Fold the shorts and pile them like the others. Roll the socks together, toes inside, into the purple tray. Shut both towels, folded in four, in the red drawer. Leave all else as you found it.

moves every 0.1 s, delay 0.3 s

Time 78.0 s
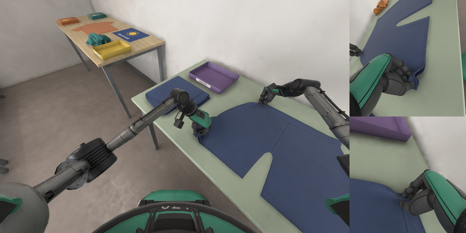C553 R626620369500600500509500600004t516530624i521548625m504550625r487548621l472549610e608567263 L528620319500600500402500521005t515463625i521439626m504446625r488452622l472451610e440586277 E500546

Rt505544476i497475486m499487493 Lt501488496i500506499m501505498r500499500l500498500
Lt503469488i499517495m501511495r500501500l500500499
Lt506456476i499525489m501516492
Rm501487493 Lt507452472i499525488m502518491l500501500
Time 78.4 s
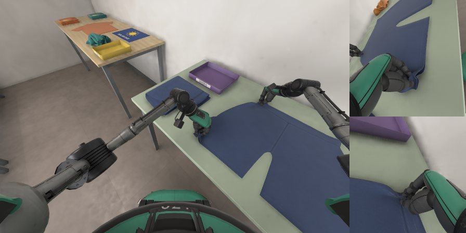C553 R626620369500600500509500600001t517533624i521549625m506549625r487547622l472549610e608567263 L528620319500600500402500521001t514460626i521439626m503448627r488453622l472451610e440586277 E500546

Li500525488
Rm502487493
Rt505545475
R501502501
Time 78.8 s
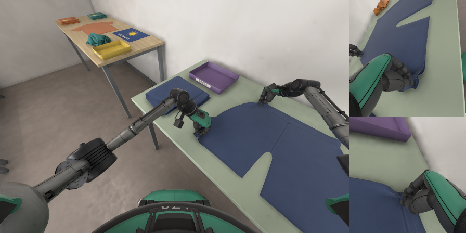C553 R626620369500600500509500600000t517533624i521549625m504548625r487547622l472549610e608567263 L528619319500600501402500521000t515458626i519442625m505446627r488453622l472451609e440586277 E500546

hold
L499505500
hold
R500503501
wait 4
